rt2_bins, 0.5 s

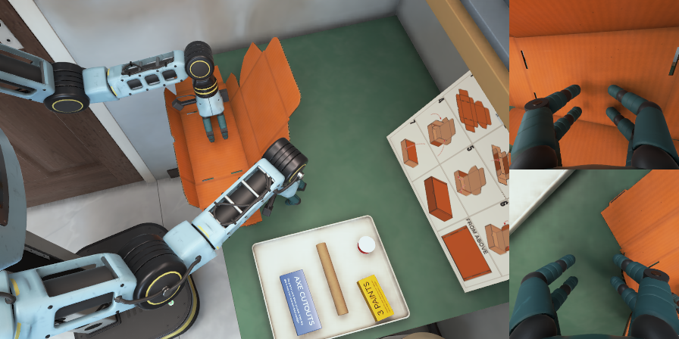R 571 -94 47, 2 14 -99, -70 71 8, 50, tips 18 -33 131, 19 33 131, -19 32 131, -19 -33 132. L 499 145 24, -4 -25 -97, 17 95 -25, 36, tips 19 26 131, 19 -26 131, -19 -26 131, -19 26 131. Base. Camera 411 -405 901, 14 41 -90, 92 -40 -4

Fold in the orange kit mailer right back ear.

0 93 148 129 137 138 62 140 128 128 128 128 128 128 128 129 128 128 128 128 128 128 128 128 128 128 158 128 128 128 128 128 128 128 128 128 128 127 127 128 128 128
